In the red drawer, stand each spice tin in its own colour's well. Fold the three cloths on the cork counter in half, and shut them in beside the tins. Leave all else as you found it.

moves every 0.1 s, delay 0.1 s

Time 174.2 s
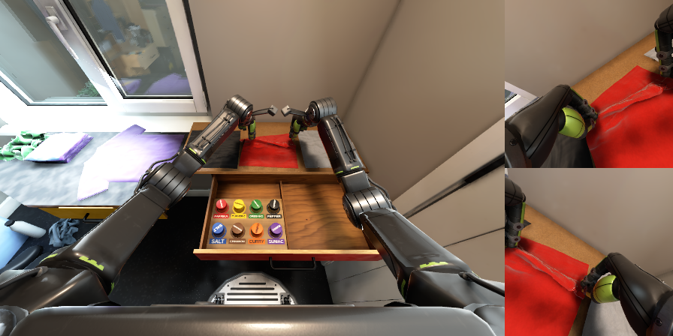C551 R543615390490599503501497600000t514540624i523549625m507550625r490541562l478540556e569596296 L497619391510600500499500400000t516460622i524454624m506458624r490457555l478458551e447585305 E500550

L500517499
L500517499
L499515499
L499513498
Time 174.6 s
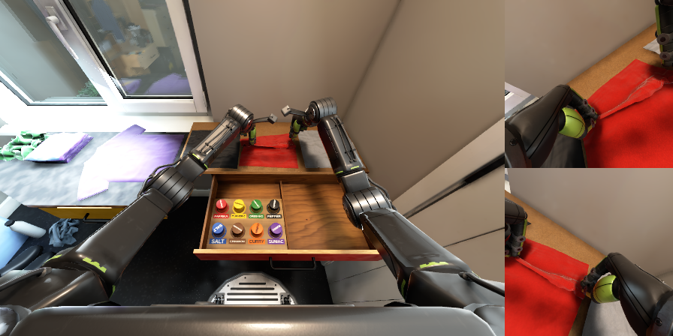C551 R543615390490599503501497600000t514540624i523549625m507550625r490541562l478540556e569596296 L497626391510600500499500400000t516459622i524454624m506458624r490457555l478458551e448588304 E500550

L499510498
L499507499
L499504499
L500501499
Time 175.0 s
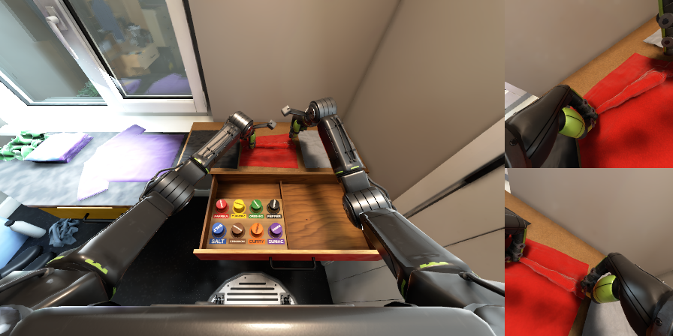C551 R543615390490599503501497600000t514540624i523549625m507550625r490541562l478540556e569596296 L497631391510600500499500400000t516459622i524454624m506458624r490457555l478458551e448589303 E500550

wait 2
L499498499t501486495i496510496m498506496
Lt502482492i495511494m498507494
Lt501487494i497507496m499504496r500501501l500500501
Lt500502499i499492501m500489500r500500503
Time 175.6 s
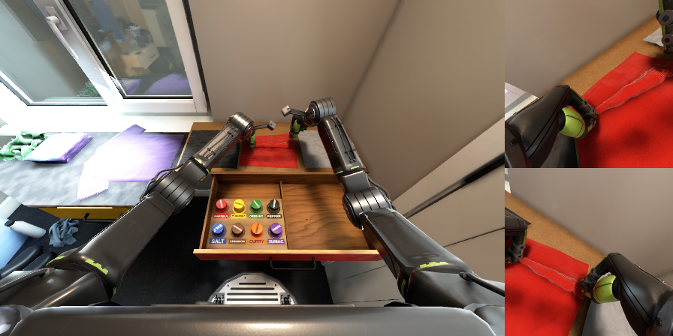C551 R543615390490599503501497600000t514540624i523549625m507550625r490541562l478540556e569596296 L497631391510600500499500400000t516459622i525455624m506457624r490457555l478458551e448589303 E500550

Lt499519502i499475502m500469504r500503508l501502505
Lt498525503i500475501m500469503r500502509l501502507
Li500482500m499477501
Li499490500m499488499r500500502l500501504
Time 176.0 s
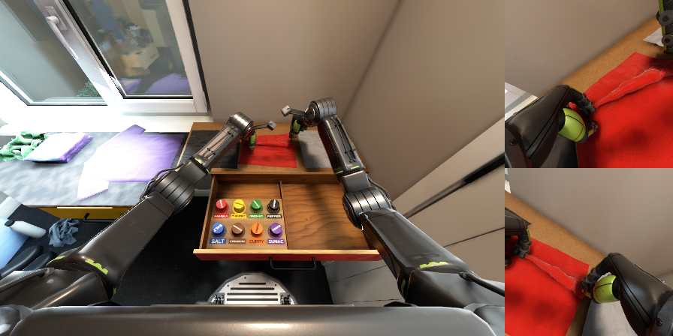C551 R543615390490599503501497600000t514540624i523549625m507550625r490541562l478540556e569596296 L497631391510600500499500400032t515477624i524431626m507429626r490460564l479461557e448589303 E500550

Lm499492499r500500501l500500502
hold
hold
Lm500499500
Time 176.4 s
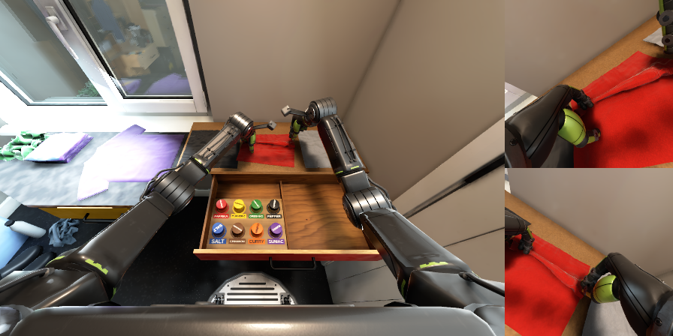C551 R543615390490599503501497600000t514540624i523549625m507550625r490541562l478540556e569596296 L497631391510600500499500400045t515483624i523424626m506422625r490459566l478461560e448589303 E500550

Lm500501500
Lm500502500
Lm500503500
hold
Lm501502501
hold
Ri501501500 Lt500503500i500497499m500498500
R499498498t501499500i502507502m500504500r500500501l501500501 L499495499t500506500i500494500m500494500
R499498497t501486501i502518503m501516501r500500502l500500502 L499489499t500505500m500493500
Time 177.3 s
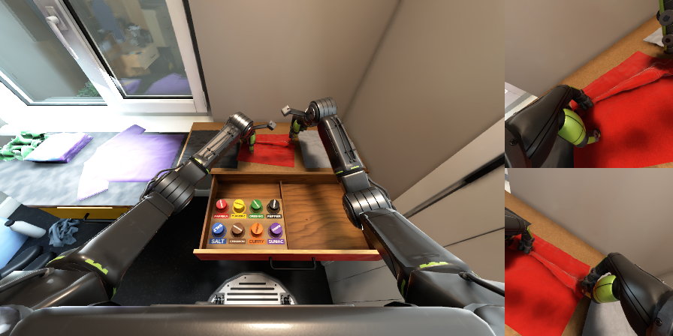C551 R543615389490599503501497600000t515540624i523549625m507551625r490541562l479540556e569596296 L497631391510600500499500400050t515486624i523421625m506421625r490459566l478461560e448589303 E500550

R500499496t500474500i502529501m500527501r500499503 L499480497m500496500
R500499494t500475500i500526500m499527500r500499503l500500502 L499474493m500499500
R500499493t500484499i499518498m499517499r500500502 L499470490m500501500e492492505
R499498493i499509498 L499470489
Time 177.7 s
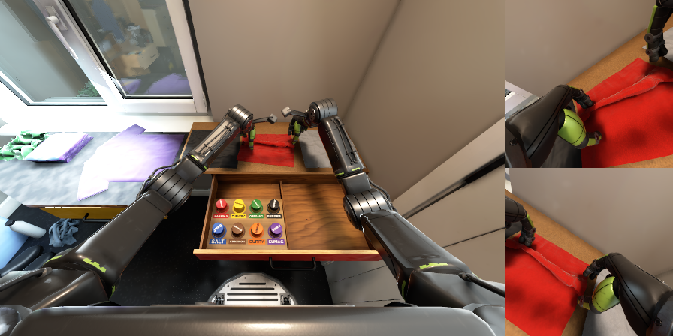C551 R543615387490599503501497600053t515513625i524580627m506581626r490540566l478540559e570597295 L497619388510600501499501400056t515489624i523418626m506417625r490459566l478461560e445587304 E500550

R499498495l500499501 L499478491
L500490495
hold
hold
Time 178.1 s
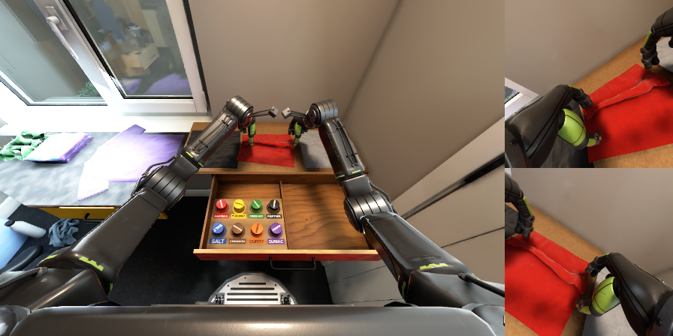C551 R543615387490599503501497600056t515511624i524582626m506582625r490540566l478539559e571598295 L497615387510600500499500400056t515489624i523418626m506417625r490459566l478461560e444586305 E500550

R498499493 L497500495499500499500
R496499485499500500500 L494500490
R495500479498500500500 L492502486499500500500
R493501476498500501500 L491503483498500500500
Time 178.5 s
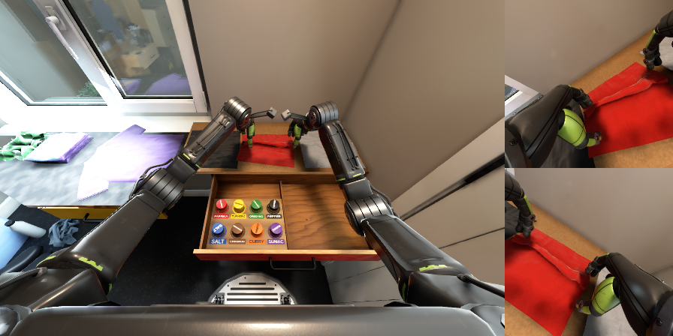C551 R542615381490599502501499600056t515511624i524582626m506582625r490540566l478539559e572600292 L495616383511599499499499400056t515489624i523418626m506417625r490459566l478461560e441588303 E500550

R493504474497500501500 L490505482
R493505474497500500500 L490507482498500499500
R494506476497500500500 L491508484497500499500
R495507479497500501500 L492509486497500499500
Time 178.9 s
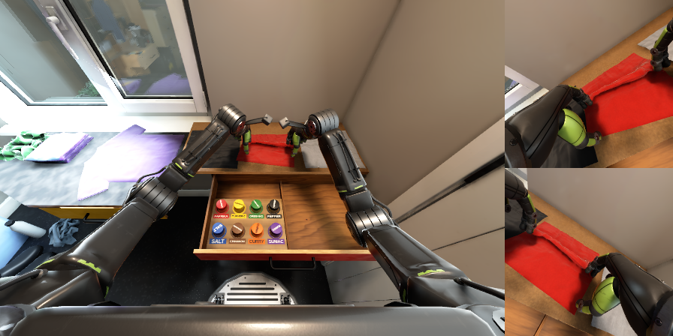C551 R539618371489599498501502600056t515511624i524582626m506582625r490540566l478539559e573606287 L491619376511599496499496400056t515489624i523418626m506417625r490459566l478461560e436593300 E500550

R496509482497500501500 L494510488497500500500
R496510484497500500500 L496512489497500500500
R497511487497500500500 L498511491
R498512490497500500500 L498512493498500500500
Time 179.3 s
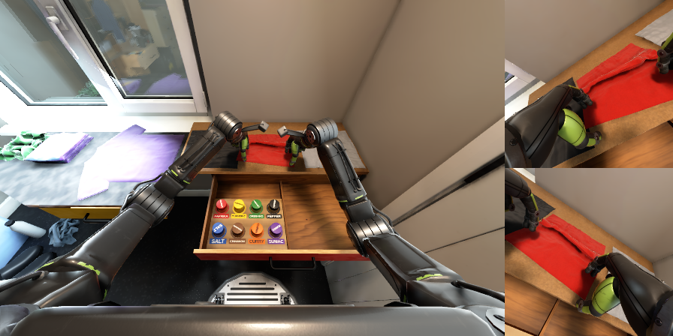C551 R537623364488599493501507600056t515511624i524582626m506582625r490540566l478539559e573609283 L489625371512599492500492400056t515489624i523418626m506417625r490459566l478461560e433597297 E500550

R499513493 L499513495
R500515495499500500500 L499514497
R500514497 L499512498
R500511498 L499508498
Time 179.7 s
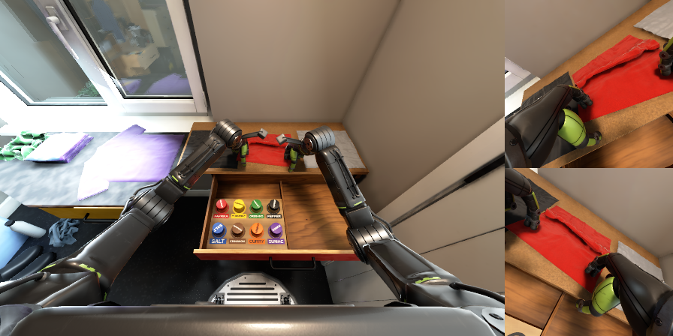C551 R537629362488599491501509600056t515511624i524582626m506582625r490540566l478539559e573612280 L489630370512599491499491400056t515489624i523418626m506417625r490459566l478461560e433599296 E500550

R499505499 L500504498
L500501499
hold
hold
R500500497 L500500496
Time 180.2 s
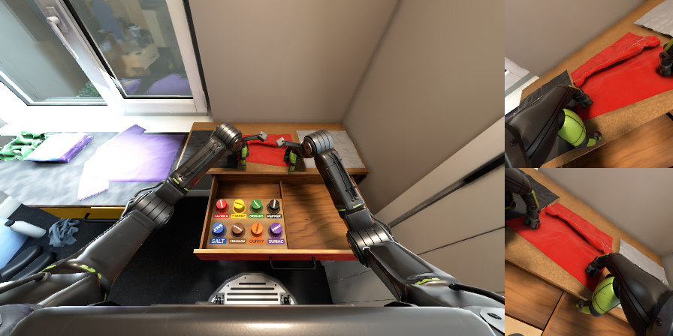C551 R537630362488599492501508600056t515511624i524582626m506582625r490540566l478539559e573612279 L489631370512599491500491400055t515489624i523418626m506418625r490459566l478461560e433600295 E500550

R500500495 L500500493
R501500493 L500500490
R502500492 L501500487
R502501491 L501500485
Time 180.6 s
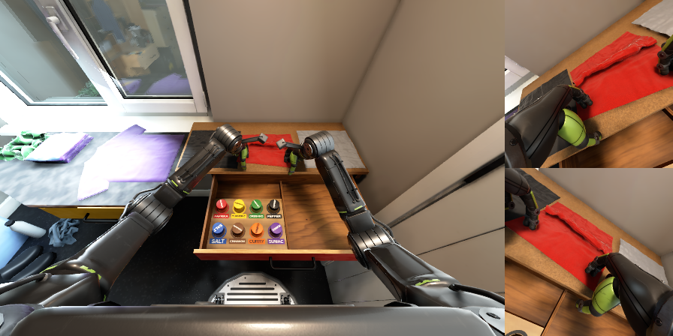C551 R538630360488599492501508600057t515511624i524582626m506584625r490540566l478539559e574613278 L490631367512599492499492400056t515489624i523418626m506417625r490459566l478461560e432601294 E500550

R502501490 L501500484m500502500
R502501489m500498500 L501500485
R502501489 L501500485
R502501489m500497500 L502500484500500499500e494504495
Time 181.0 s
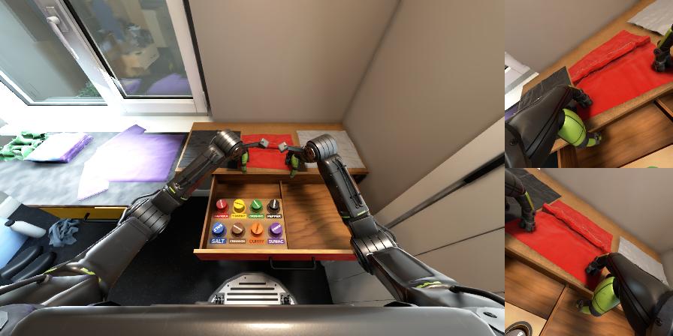C551 R538630356488599492501508600057t515511624i524582626m507584625r490540566l478539559e576614275 L490631361512599492499492400056t515489624i523418626m506417625r490459566l478461560e430604291 E500550

R502501490 L502500484
R502501490 L501500484m500502500
R502501489m499497501 L501500485
R503501490 L501500486
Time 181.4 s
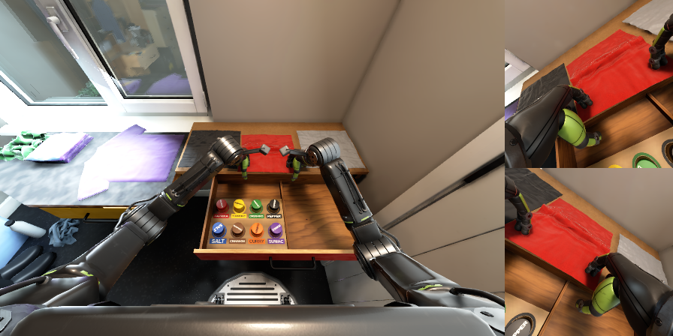C551 R539630352488599492501508600057t515511624i524582626m507583625r490540566l478539559e577616272 L491631354512599492499492400056t515489624i523418626m507417625r490459566l478461560e428606289 E500550

R502501491 L501500487m499502501
R502501492 L501500489
R501501493 L501501492
L500501495
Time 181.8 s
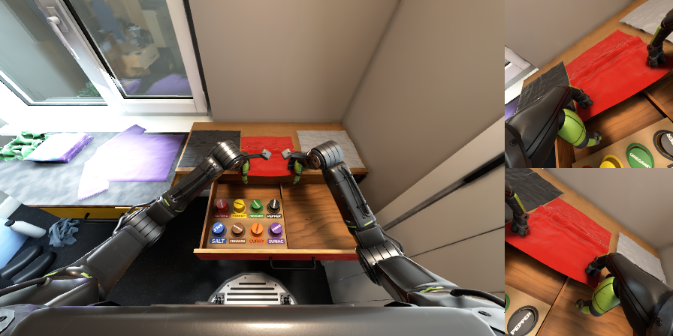C551 R540630350488599493501508600057t515511624i524582626m506583626r490540566l478539559e578616270 L491631350512599492499492400056t515489624i523418626m506417626r490459566l478461560e427607287 E500550

Lm500503500
Rm499496499
R501502498
Lm501504499
Rm500497500 Lm501505499
hold
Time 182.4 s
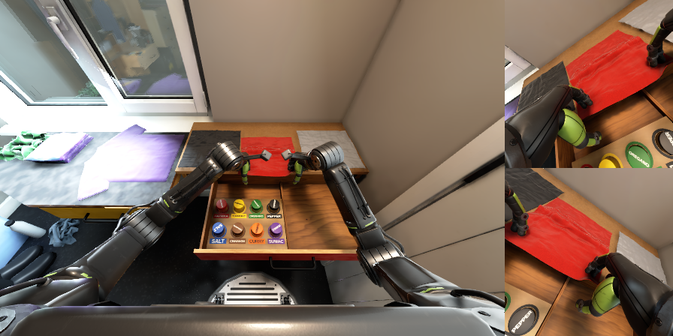C551 R540630350488599492501508600056t515511624i524582626m506582625r490540566l478539559e579616270 L491631350512599492499492400055t515489624i523418626m506418625r490459566l478461560e427608287 E500550

hold
hold
Lm499499500
hold
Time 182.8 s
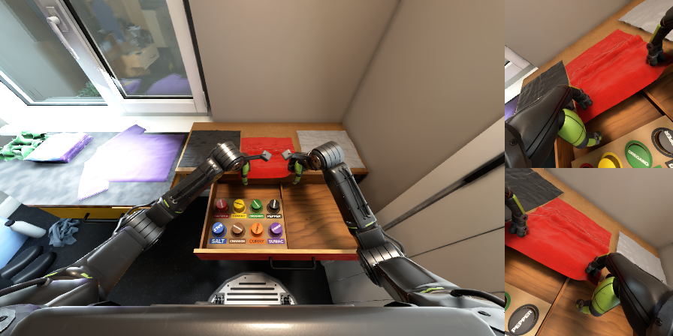C551 R540630350488599492501508600056t515511624i524582626m506582625r490540566l478539559e579616270 L491632350512599492499492400054t515489624i523418626m507421625r490459566l478461560e427608287 E500550

Lm499498501
hold
Rt500502500i500498500m500495500 Lt500497500i500502500m500502501
R500499498501500500500t500505500i500495500m500494500 L500497499502500500500t500495500i500505499m500503500
R500495498505500500500t500505500m500495500 L500494498505500500500t500495500i500505500
R500492498510500500500t500502500i500499500m500499500 L500491497510500500500t501493500i500503500m500503499l500500499
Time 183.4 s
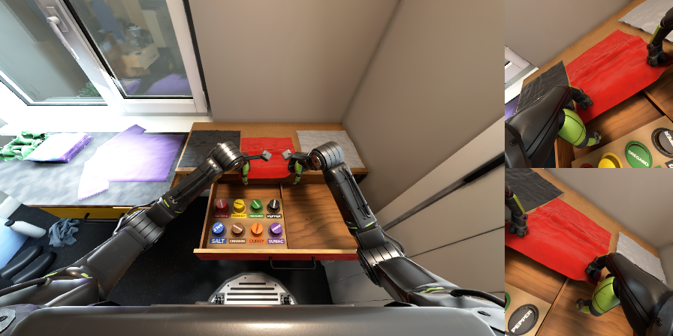C551 R540630349488599494500506600050t515514624i524579626m506578625r490540566l478539559e579617269 L491631350512599494499494400048t515485624i523422625m506423625r490459566l478461560e426608286 E500550

R500490497513500500500t501512499i499494499m500495499r500500499l501500499 L500491497513500500500t500499500m500501500l501500500
R499494497515500500500t500501500i500498500m500499500r500499500l501500500 L500494498515500499500t500495500i500503500m500503500
R499498498516500500500t500499500 L501498498516500499500t500501500i501500500m500499500
R499502498515500500500r500500501 L501502498515499500500m500499500
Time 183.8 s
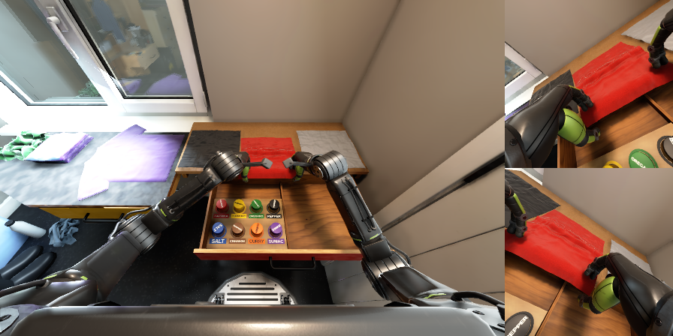C551 R540628350488598514500486599040t516520624i523575625m506575625r490540566l479539559e581620260 L492629350512598513499513401041t515481624i523425625m506425625r490459566l479461560e423611282 E500550

R500503499515500500500 L501504498515500500500i500499500
R499504499515500500500 L500504499516500500500e491507486
R499505499516501500500 L500504499516500499500
R499505499516500500500 L501504499515500499500
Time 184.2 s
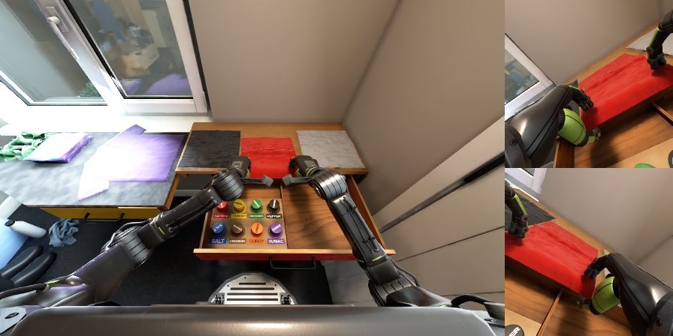C551 R539629350488593535500465594044t515517624i524576626m506576625r490540566l479539559e581623249 L492630351512593536499536407044t515482624i524424625m506424625r490459566l479461560e419614275 E500550

R499504499516500500500 L501505500515500500500
R500504500515500500500 L500505501515499500500
R499505500515500500500 L500505501516499500500
R499505501516500500500 L501504500516500499500
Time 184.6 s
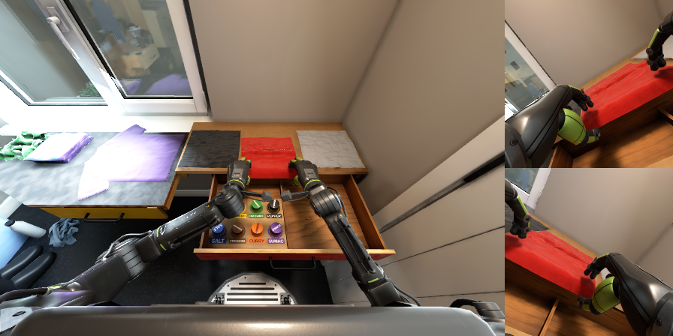C551 R539631351488582556500444583044t515517624i524576626m506576625r490540566l479539559e578626238 L492632352512582555500556417044t515482624i524424625m506424625r490459566l479461560e419618269 E500550

R499505501516500500500 L501504501516500499500e500505488
R499504501513500500500 L500504501513500500500
R499503501510500500500 L500503501510500500500
R499502500506500500500 L500501501506500500500
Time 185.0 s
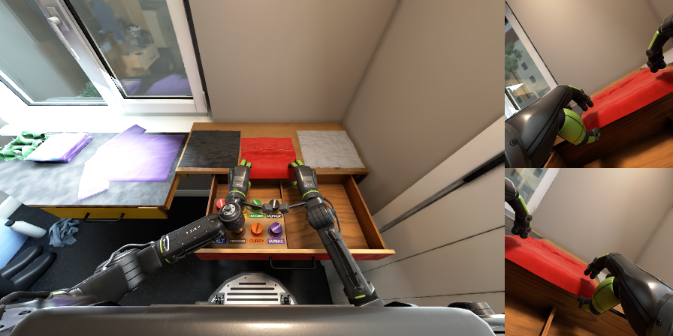C551 R539633353488569571500428569044t515517624i524576626m506576625r490540566l479539559e569628230 L493634353512569571499572430044t515483624i524424625m506424625r490459566l479461560e419620265 E500550

hold
hold
R500499500
hold
R500499500
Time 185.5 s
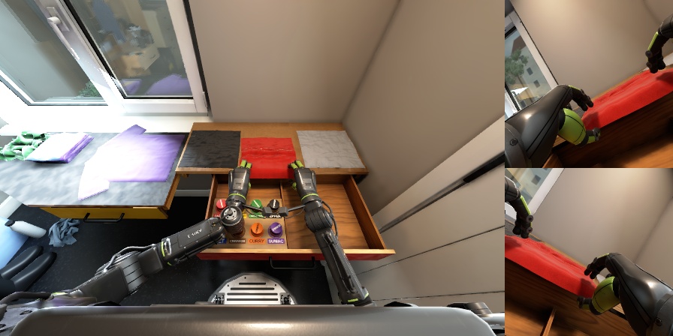C551 R539633353488566574500426567044t515517624i524576626m506576625r490540566l479539559e567629229 L493634353513566574499574433044t515483624i524424625m506424625r490459566l479461560e420620264 E500550

R500499501 L500500501
hold
R500499500
hold
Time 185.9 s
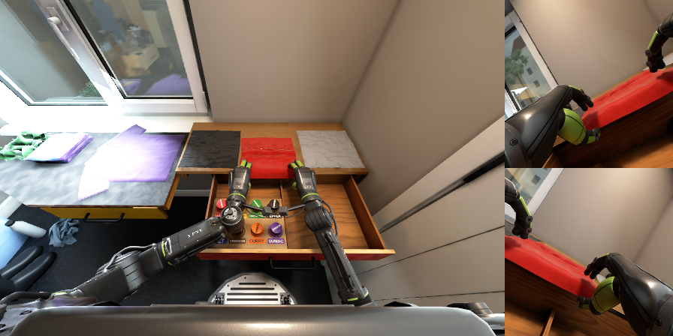C551 R539633353488566574500426567044t515517624i524576626m506576625r490540566l479539559e567629230 L493634354512566574499574433044t515483624i524424625m506424625r490459566l479461560e420620264 E500550

hold
R500502501t500494500i500506500m500506500 L499501500t500506500i500494500m500494500
R500505502 L499504502
R500505504 L499505504
R500503506 L500504506
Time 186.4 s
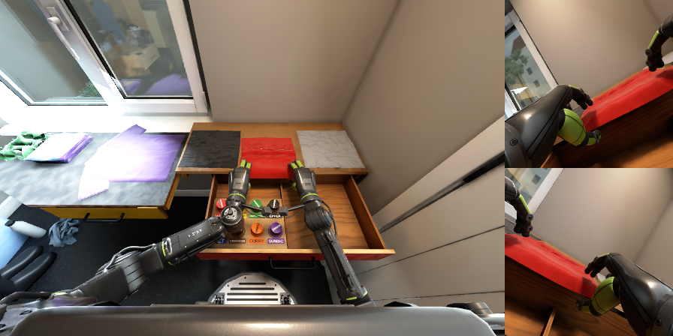C551 R539635354488567574500426567055t515512624i524581626m507582625r490540566l479539559e566629230 L493636355512567574499574433054t515488624i524418625m506418625r490459566l479461560e420620265 E500550

R500501509 L500502508
R500500510 L501500510
R500499510 L500499510
R500499509 L500498509
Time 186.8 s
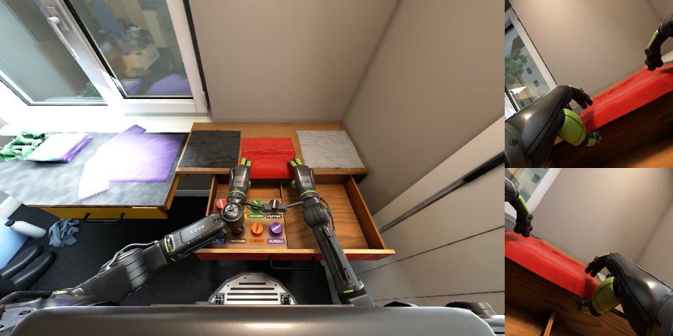C551 R539636358488566574500426567056t515511624i524582626m507582625r490540566l479539559e566629234 L493637358512567574499574433055t515488624i524418625m506418625r490459566l479461560e421620266 E500550

L500498505
R499499501
hold
R500498499
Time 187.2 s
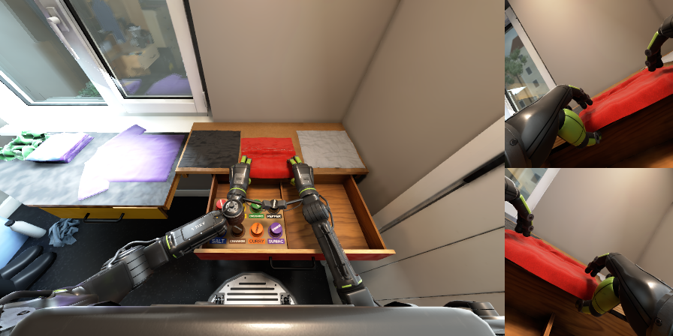C551 R539636360488566574500426567056t515511624i524582626m507582625r490540566l479539559e566629236 L493636360512566574499574433055t515488624i524418625m506418625r490459566l479461560e422620267 E500550

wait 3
R500499499
hold
hold
R500498497t500507500i500495500m500495500 L500497497t500493500i500505500m500505500
R500496494e504500496 L500496494
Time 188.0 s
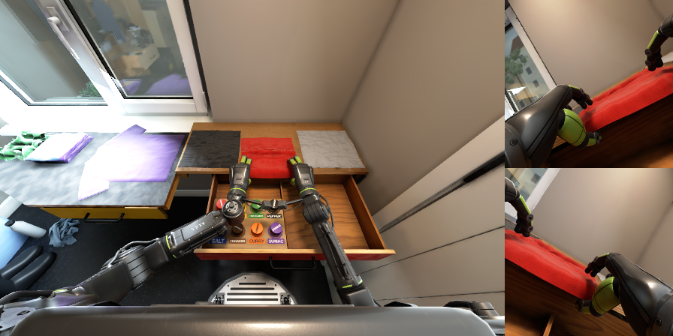C551 R539635359488566574500426567054t515513624i524581626m506581625r490540566l479539559e566629235 L493636360512567574499574433053t515487624i524419625m506419625r490459566l479461560e422620267 E500550

R500495493i500495500m500495500e505499496 L499495494i500505500m500505500
R500494494t500504500i500494500m500495500e504499496 L500494494t500496500i500505500m500504500
R500494495t500503500i500494500m500495500e503499497 L500493495t500497500i500505500m500504500
R500495495t500503500i500494500m500495500e503500497 L500495495t500497500i500505500m500504500
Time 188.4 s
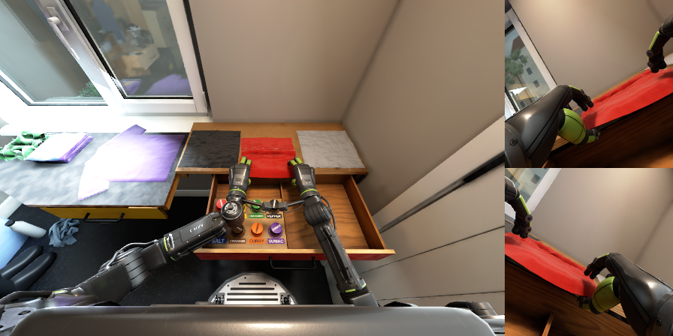C551 R539633357488567574500426567039t515519624i524573626m506574625r490540566l479539559e568629233 L493634357513567574499574433039t515480624i524426625m506425625r490459566l479461560e421620266 E500550

R500495495t500504500i500494500m500495500e502500496 L499495495t500497500i500505500m500504500
R500496495t500504500i500494500m500495500e502500496 L500496495t500496500i500505500m500504500
R500496495t500504500i500494500m500495500e502499496 L500497495t500496500i500505500m500504500
R500498495t500504500i500494500m500495500e501500496 L500498495t500496500i500505500m500504500
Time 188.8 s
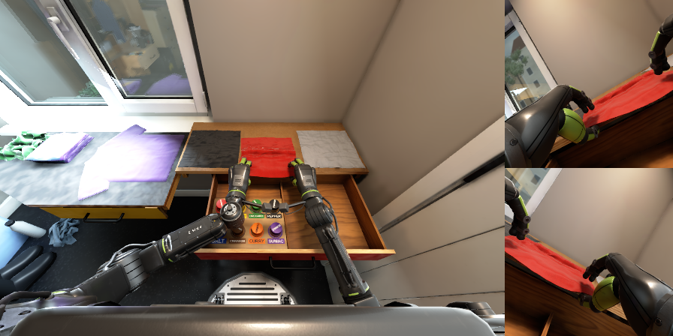C551 R539632355488566574500426567028t515524624i524565626m506568625r490540566l479539559e569628232 L493633355513567574499574433030t515476624i524432626m506430625r490459566l479461560e420620265 E500550

Rt500504500i500494500m500495500e499500497 L500499496t500496500i500505500m500504500
R499501497t500504500i500494500m500495500 L499501497t500496500i500506500m500504500
R499501497t500505500i500493500m500495500 L499501498t500496500i500506500m500504500
R500502498t499505500i500493500m500495500 L500502498t500496500i500506500m500504500
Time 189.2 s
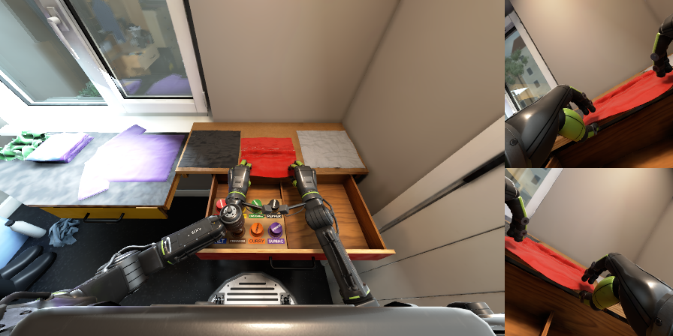C551 R539632354488567574500426567016t516528624i524558626m506561625r490540566l479539559e568629230 L493633354512566574499574433019t515472624i524439626m506435625r490459566l479461560e420620264 E500550

R500501498t499505500i500493499m500495500 L500502498t500496500i500506500m500504500
R500502497t500505500i500493499m500495500 L500502497t500496500i500506500m500504500
R500501497t500505500i500494499m500495500 L500501497t500496500i500506500m500504500
R500501498t500505500i500495499m500495500 L500501498t500495500i500506499m500504500
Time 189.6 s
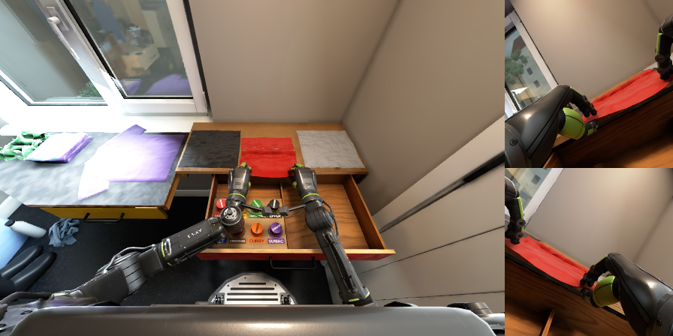C551 R539633353488566574500426567003t515535625i524550625m506555625r490540566l479539559e568629229 L493634353512567574499574433008t515467624i524446626m506441625r490459566l479461560e420621264 E500550

R500501498t500505500m500495500 L499501499t500495500i500507499m500504500
Rt500506500m500494500 Lt500495500m500504500
Rt500507499m500493499 Lt500495500m500505500
Rt500505498i499498499m499497498 L500499499t499494499m500505500
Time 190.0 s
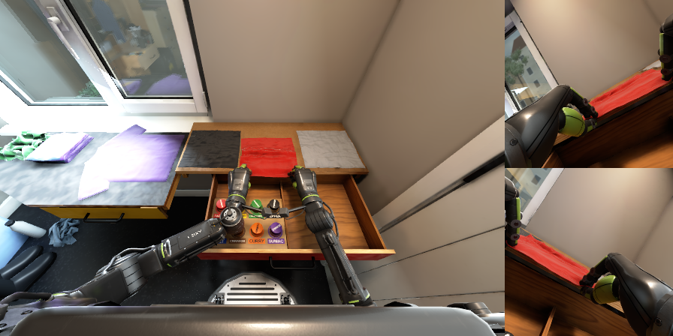C551 R539634352488566574500426567000t515536626i525548625m507552627r490540566l479539559e568629229 L493635353513566574499574433000t516463625i525451625m506446625r490459566l479461560e420621263 E500550

Rt501514496i497495498m499493496r500500498l500500499 Lt499493499m500505500
Rt502521492i496491496m498490494r500500497l500500497 Lt500493499m500505500
Rt502525490i496489495m499487493r500500497 Lt500495500i499502500m500503500
Ri496488495r500500497l501500497 Lt501489496i498505498m500505497r500500499l500500499
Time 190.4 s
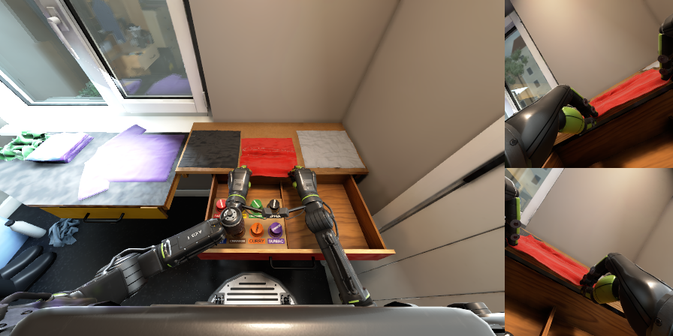C551 R539634352488566574500426567000t515537625i525548625m507552626r490540564l479539557e567629229 L493634353513567574499574433000t515461626i525450626m506449627r490459566l479461560e420621263 E500550

Rr500500497 Lt502481493i496509497m499509495r500500497l500500497
R500499500i495490496r500500497l501501498 Lt502475489i496511495m499512493
Ri495491496r500500497l500500498 Lt502475490r500500497l501500497
Rr500500497l500500498 Lr500500497
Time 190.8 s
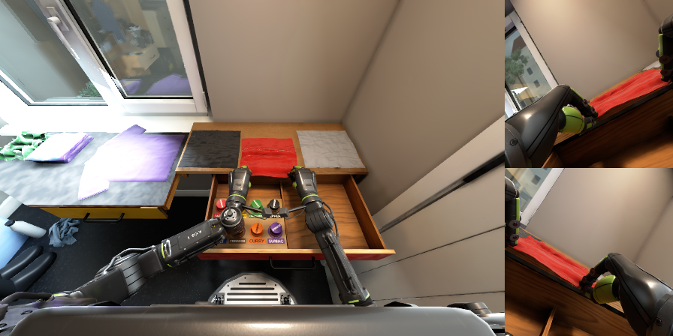C551 R539634352488566574500426567000t515537625i525547624m509551626r491540560l479540554e567629229 L493634353513567574499574433000t515459625i525453625m509450626r490460563l479461557e420621263 E500550

Rl500500498 Ll500500498
Rr499501498l500501498 Li495509496r500500497l500500498
Ll500500498
R500498500l500501499 L499498500r500499497l500499498
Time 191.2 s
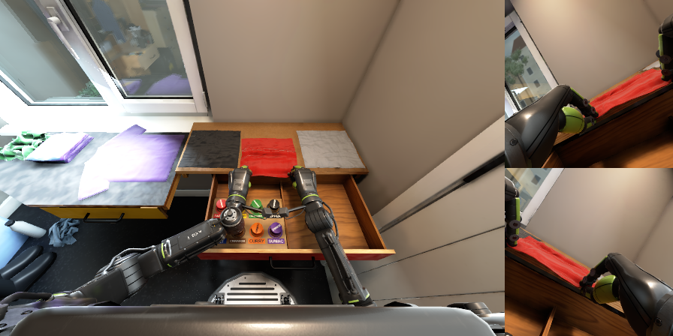C551 R539634352488566574500426567000t515537625i525547624m509551626r490541557l479540552e567629229 L493634353513567574499574433000t515459625i524452625m508450626r490460559l479460554e420621263 E500550

R500495500r500501499l500501499 L499495500i496510496l500499498
R500491499499500500500 L499491500499500500500r500499498l500499498
R500488499r500501499l500501499 L500488500r500499498
R501485500499500500500r500502499 L500485500499500500500m497510495l500499499e497496507
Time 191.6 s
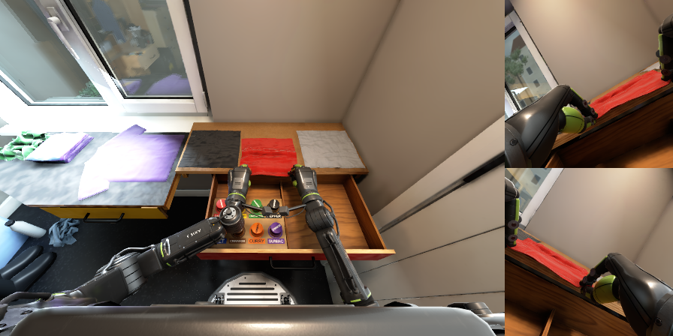C551 R539631352488567573500426568000t515537625i525547624m509551626r490541557l478541551e569628230 L493631353513567573499574432000t514459625i523453625m508451625r490459557l478459552e419620264 E500550

R501482501498500500500 L499483500498500500500r499499499
R500481501498500500500e516496512 L499481500498500500500r499499499
R500481500498500500500 L499481500498500500500
R501481500498500500500 L499481500498500500500
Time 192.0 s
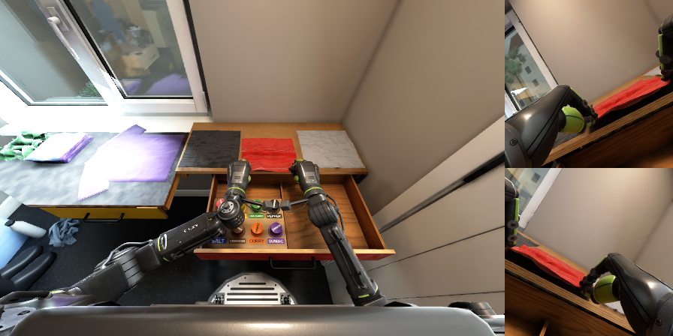C551 R539623353488569571501428570000t515537625i525547625m509551626r490543556l478542550e575627234 L493624353513569571500572430000t514458625i523453625m506451625r490458556l478458551e419619267 E500550

R500482500498500500500 L500483500498500500500r500499500
R500484500498500500500 L500484500498500500500
R501487500 L499487500
R500491500 L499491500
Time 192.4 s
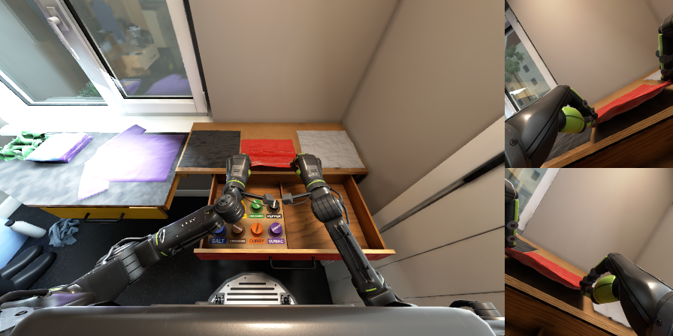C551 R539617353488571569501430572000t515537625i525547625m509551626r490543556l478542550e578626238 L493618353513571569500570428000t514458625i523453625m506451626r490457556l478458551e419617270 E500550

R500495500 L499495500
Lm499510494
hold
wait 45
R500494501499500499500 L499494500499500500500
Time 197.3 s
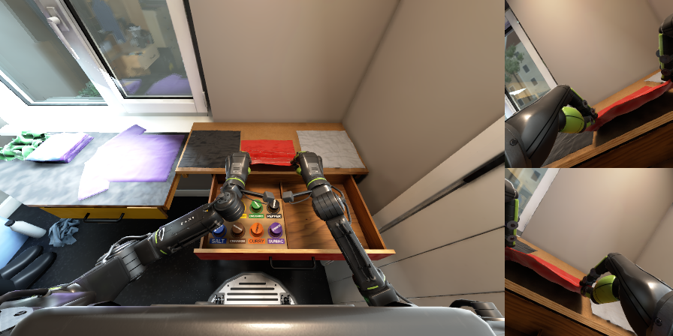C551 R539616353488571569501430571000t515537625i525547625m509551626r490543556l478542550e579626239 L493617353513571569500570428000t513457625i523453624m506450626r490457556l478458551e419617270 E500550

R500489502498500499500 L499489501498500500500
R501482503497500500500 L500482503498500500500e500493513
R501478504497500500500 L499478504497500501500
R501474504497500500500 L499474504496500501500
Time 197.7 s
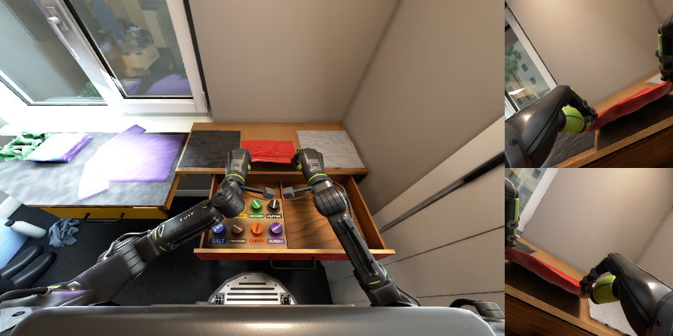C551 R539611354488573567500432574000t515537625i525547625m509551626r490543556l478542550e581624245 L493611354513573567500568427000t513457625i523453624m506450626r490457556l478458551e420615275 E500550

R500472504497500500500 L499472504496500500500
R501471503496500500500 L499472503497500500500
R501471502496500500500 L499472502497500500500
R501471501496500500500 L499472500496500500500e506487518
